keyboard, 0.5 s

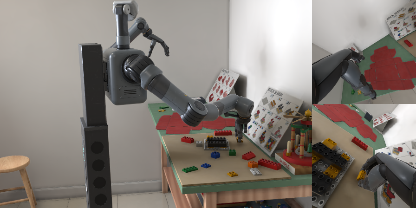R 412 586 1847, 0 100 -1, 14 1 99, 25, tips 16 26 123, 25 68 124, 6 67 124, -13 40 61. L 9 182 2346, 0 100 0, -96 0 -27, 96, tips 17 13 122, 29 -106 123, 6 -107 125, -18 -107 121. Base. Camera 629, -1 21 98, 100 3 0

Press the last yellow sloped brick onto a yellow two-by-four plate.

R> a18 r32 w10 e20 x15 ring 0 1 -3
